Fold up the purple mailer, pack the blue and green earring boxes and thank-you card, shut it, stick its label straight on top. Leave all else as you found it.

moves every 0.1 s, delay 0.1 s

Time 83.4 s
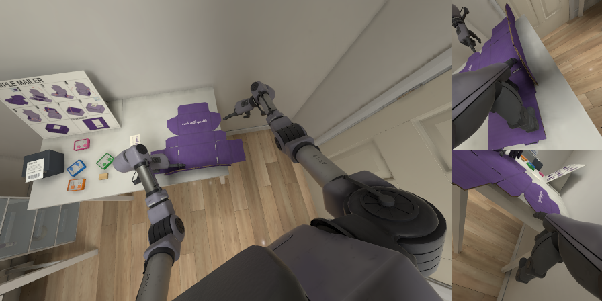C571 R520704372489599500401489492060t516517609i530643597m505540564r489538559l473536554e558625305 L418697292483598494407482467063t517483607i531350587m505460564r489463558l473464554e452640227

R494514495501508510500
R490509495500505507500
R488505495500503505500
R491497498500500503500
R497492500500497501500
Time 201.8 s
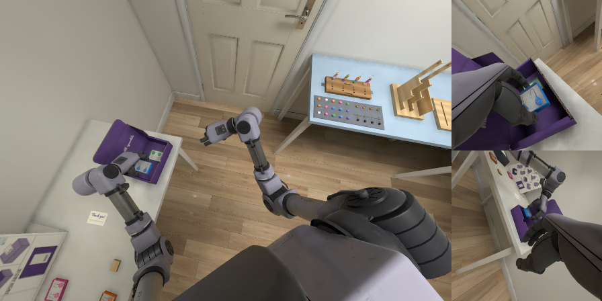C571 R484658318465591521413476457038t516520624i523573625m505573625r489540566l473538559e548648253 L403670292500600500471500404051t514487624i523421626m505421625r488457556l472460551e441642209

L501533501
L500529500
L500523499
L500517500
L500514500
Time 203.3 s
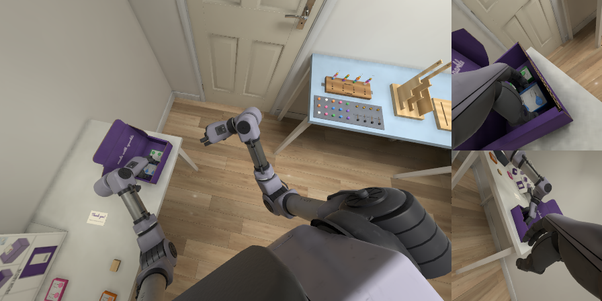C571 R484658318465591521413476457038t516520624i523573625m505573625r489540566l473538559e548648253 L403688292500600501471501404052t515488624i523421625m505422625r488457556l472460551e444644207

Lt499500500i500499500m500499500
Lt500501500i500499500m500498500
Lt500502500i500497500m500496500
Lt501505500i501493500m500491501r500501503l500501502
Lt501505500m500490501r500501505l500501504
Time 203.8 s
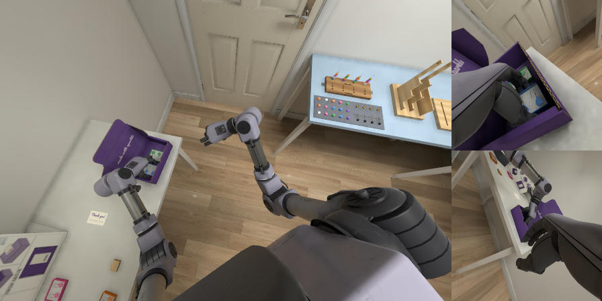C571 R484658318465591521413476457038t516520624i523573625m505573625r489540566l473538559e548648253 L403688292500600501471501404057t514491624i524418626m505420624r488457556l472460551e444644207

Lt501505500i500497500m500490501r500501505l500501504
Lm500493501r500501505l500501505
Lm500495500r500501505l500501504
L501501499r500501504l500501503
L501496499m500498500l500501502
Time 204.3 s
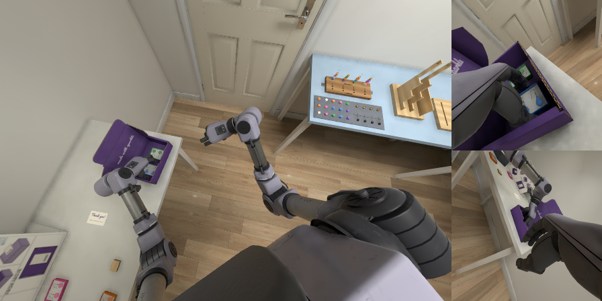C571 R484658318465591521413476457038t516520624i523573625m505573625r489540566l473538559e548648253 L403689292500600500471500404068t515495625i524414626m505410626r489459564l473462558e444644208

L501487499t501501499
L500476500t501500500m500503500
L499467499t500499500m500504500
L496459491t500498500m500504500
L493456480500499499500
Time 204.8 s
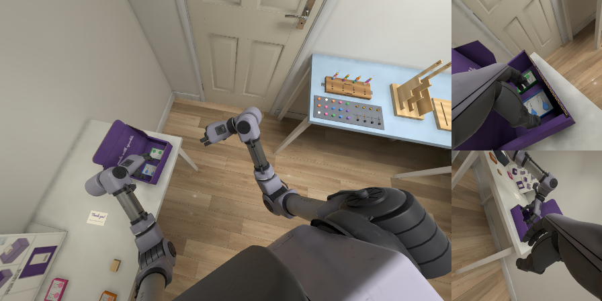C571 R484658318465591521413476457038t516520624i523573625m505573625r489540566l473538559e548648253 L403677291500600500471500404067t516495624i524414626m505412626r489460566l473463559e443643208

L488462466500498499500
L484469457500498499500
L480477451500498499500
L476483451500498499500
L470491452499497499500
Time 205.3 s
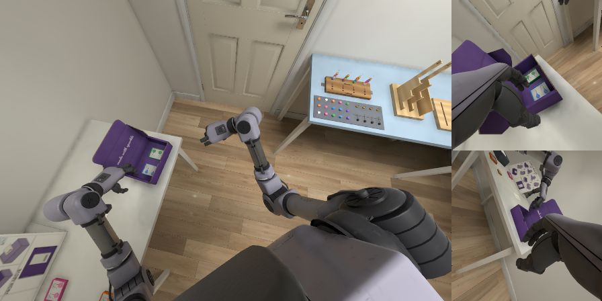C571 R484658318465591521413476457038t516520624i523573625m505573625r489540566l473538559e548648253 L395660272500600500474500403065t516493624i524414626m505413626r489460566l473463559e428641188

L465498454499496499500
L462508459500495499500
L459517464500495500500
L457524469500495500500
L456526474500495500500
